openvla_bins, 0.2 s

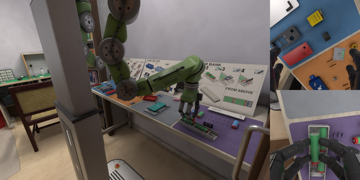R 270 132 629, 6 94 34, 79 -25 56, 13, tips 18 -14 146, 18 14 146, -18 14 146, -18 -15 146. L -162 -128 1187, 5 94 34, 99 -10 12, 126, tips 18 74 147, 18 -74 147, -18 -74 147, -18 74 147. Base. Camera 409, -6 -94 -34

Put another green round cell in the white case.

124 132 132 129 134 131 1 128 128 128 128 128 128 128 128 128 128 128 128 128 128 128 128 128 128 255 128 128 128 128 128 128 128 128 128 128 128 128 128 128 128
